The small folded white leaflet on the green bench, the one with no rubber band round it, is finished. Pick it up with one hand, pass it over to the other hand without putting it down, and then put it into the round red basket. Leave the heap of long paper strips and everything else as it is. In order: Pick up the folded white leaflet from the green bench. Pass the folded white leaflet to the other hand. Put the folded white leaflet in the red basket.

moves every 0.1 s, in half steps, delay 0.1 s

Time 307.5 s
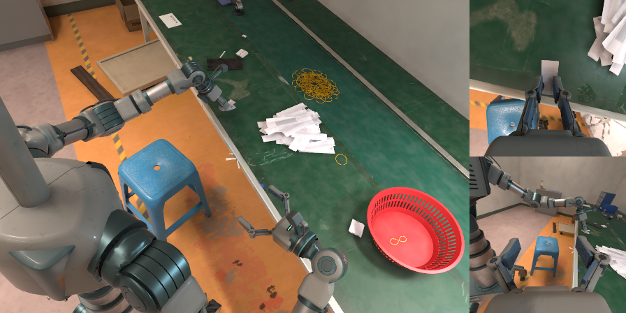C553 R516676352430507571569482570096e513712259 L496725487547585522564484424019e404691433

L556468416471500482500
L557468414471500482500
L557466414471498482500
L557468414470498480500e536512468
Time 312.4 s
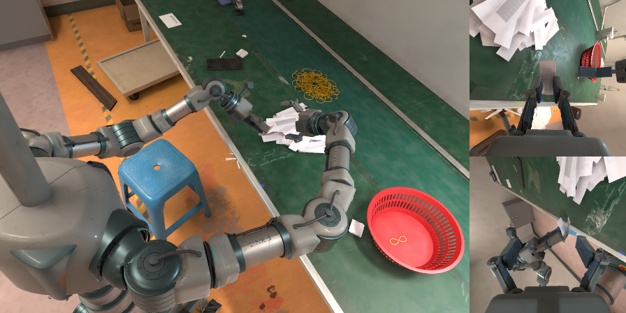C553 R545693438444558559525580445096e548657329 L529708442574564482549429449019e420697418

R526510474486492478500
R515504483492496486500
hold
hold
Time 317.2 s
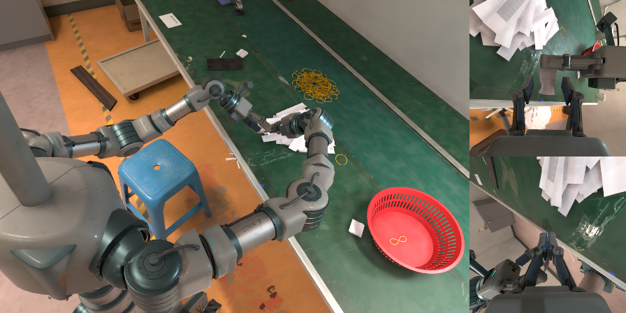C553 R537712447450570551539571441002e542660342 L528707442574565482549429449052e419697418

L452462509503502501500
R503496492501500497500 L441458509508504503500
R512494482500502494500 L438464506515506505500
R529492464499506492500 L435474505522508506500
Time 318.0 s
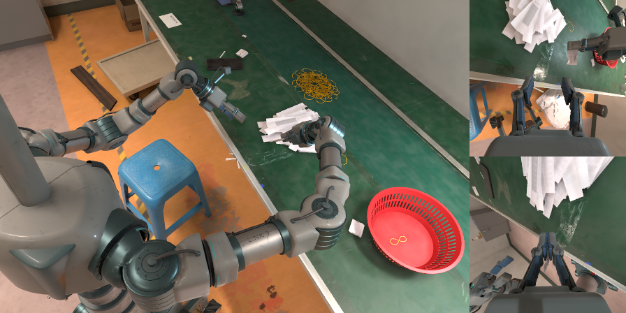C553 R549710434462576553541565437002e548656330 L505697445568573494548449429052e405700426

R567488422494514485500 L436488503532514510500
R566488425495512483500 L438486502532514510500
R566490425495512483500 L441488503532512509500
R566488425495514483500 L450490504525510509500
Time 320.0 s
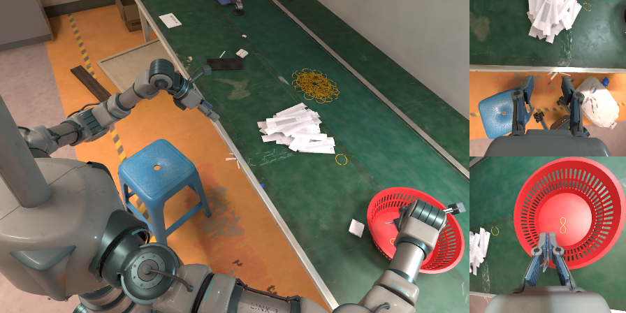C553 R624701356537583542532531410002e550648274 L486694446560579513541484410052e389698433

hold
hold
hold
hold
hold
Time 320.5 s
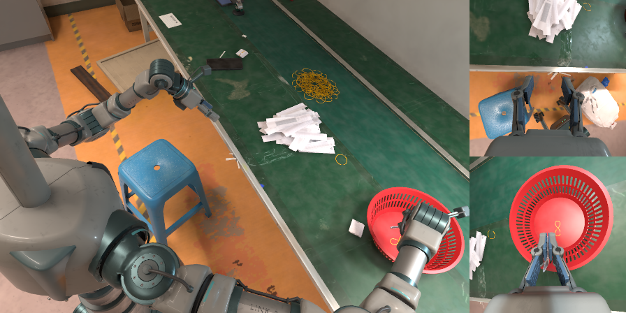C553 R626701355539583540531529410002e550649273 L486694446560579513541484410052e389698433

R498496501
hold
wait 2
R502512506501500497500e507496517
R511532511
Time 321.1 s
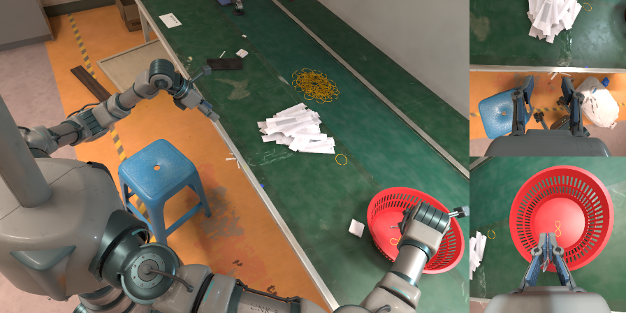C553 R626701355539583540531529410002e550649274 L486694446560579513541484410052e389698433

R521552519
R525570524499498498500
R528576525
R527574523501498497500
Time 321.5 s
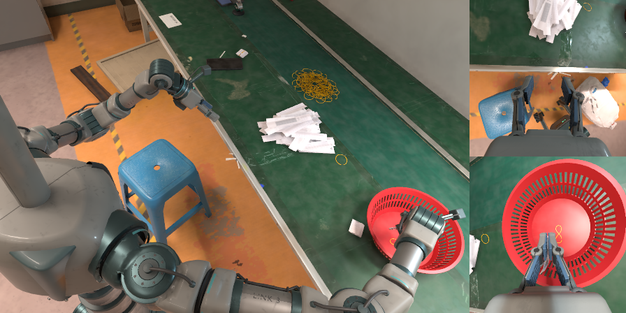C553 R630710358539583541532529410002e552650282 L486694446560579513541484410052e389698433

R522562517501498497500
R515550511
R507534506
R501518502
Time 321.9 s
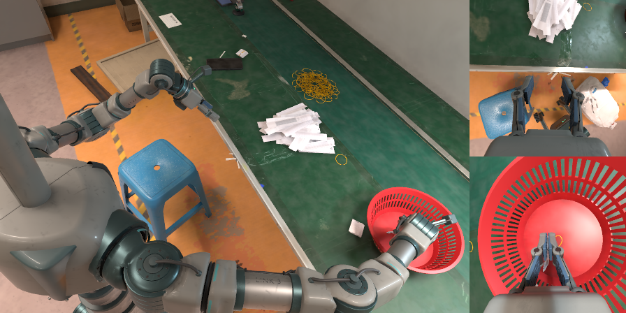C553 R636727363539582542533530411002e553657294 L486694446560579513541484410052e389698433

R497506499499500498500
hold
R496496500
hold
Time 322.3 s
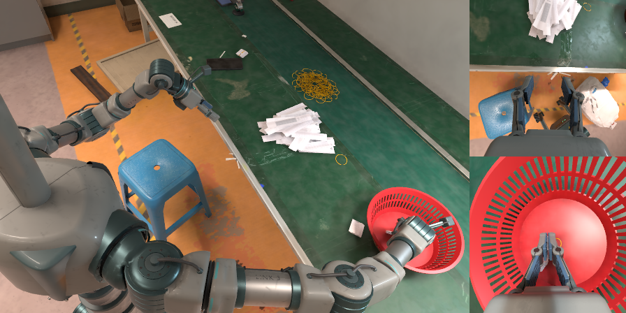C553 R637731363539582542534529411002e553659296 L486694446560579513541484410052e389698433

R496496500500500500538
hold
hold
hold
hold
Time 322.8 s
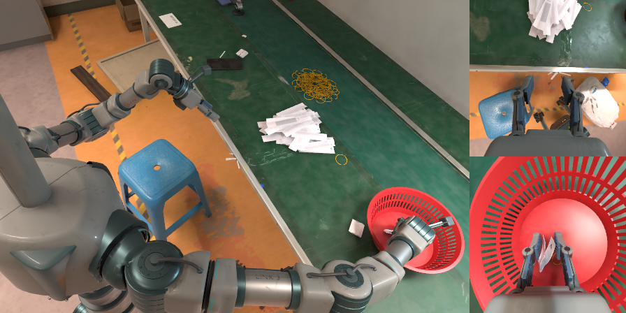C553 R637731364539582542534529411035e553660296 L486694446560579513541484410052e389698433

hold
R495492498500500500505
R492480497
R488464496500500500507
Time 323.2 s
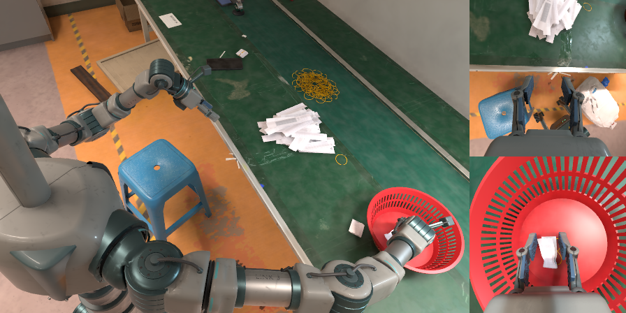C553 R637731363539582542534529411043e553659296 L486694446560579513541484410052e389698433

R481440495
R473420492500500500504
R462412487
R454416484500500500504
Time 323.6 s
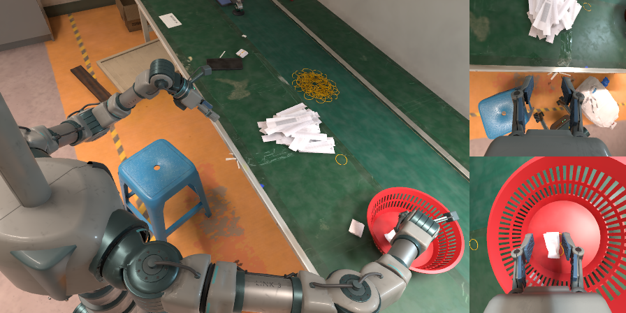C553 R634720362539582542534529411054e553653288 L486694446560579513541483410052e389698433

R442422481
R433430478501500502500
R427438476
R430446477
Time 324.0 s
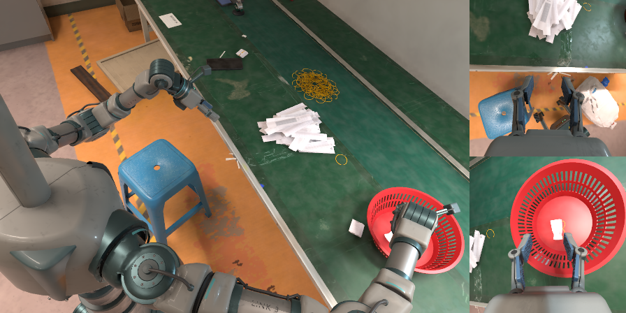C553 R623704358540582542534529410058e550649273 L486694446560579513541483410052e389698433

R446458484
R463470489499500503503
R481484495
hold
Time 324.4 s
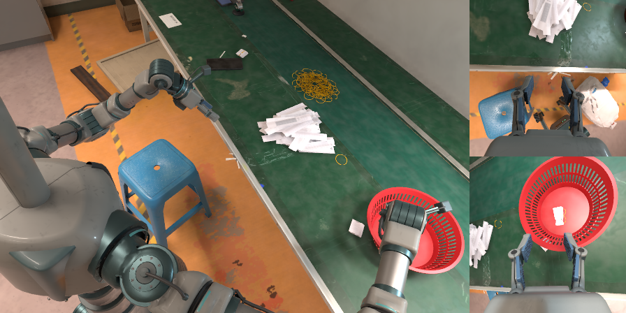C553 R612695354540582541534529410060e546649263 L486694446560579513541483410052e389698433

hold
hold
hold
hold
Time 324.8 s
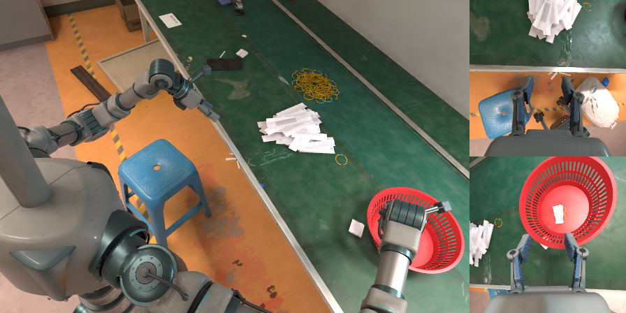C553 R611694354539582541533529410061e546649263 L486694446560579513541484410052e389698433

hold
hold
hold
hold
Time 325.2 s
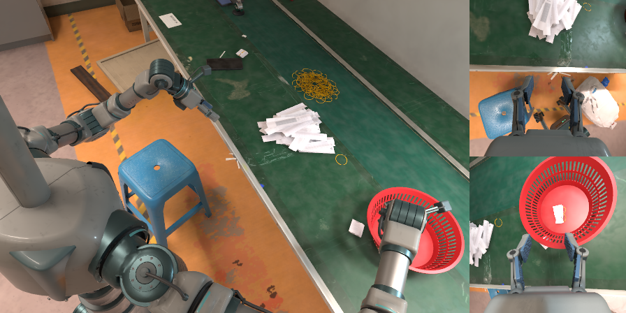C553 R611694354539582541533529410061e546649263 L486694446560579513541484410052e389698433

hold
hold
hold
hold
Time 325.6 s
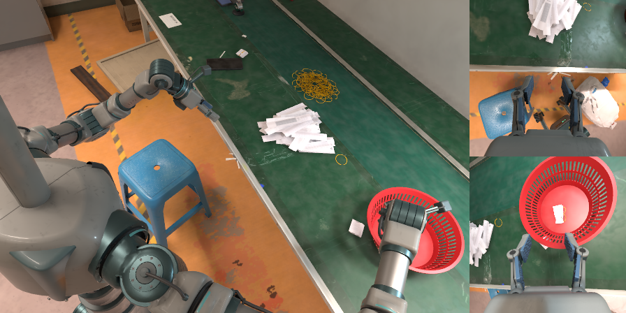C553 R611694354539582541533529410061e546649263 L486694446560579513541484410052e389698433

done
